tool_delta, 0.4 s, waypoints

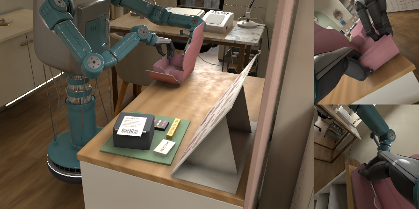R 62 604 1650, 32 94 10, 79 -33 51, 0, tips 33 47 120, 21 49 123, 5 49 122. L 164 643 1642, -3 99 -12, 29 12 95, 4, tips 20 -38 122, 22 -56 125, 4 -57 124. Base. Camera 1486, 0 47 88, 100 -1 0

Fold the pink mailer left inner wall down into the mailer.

R502495503498498511500t485506499i500494498m500500500 L500500499500500499496t506474486i498513495m500509496 B500500500
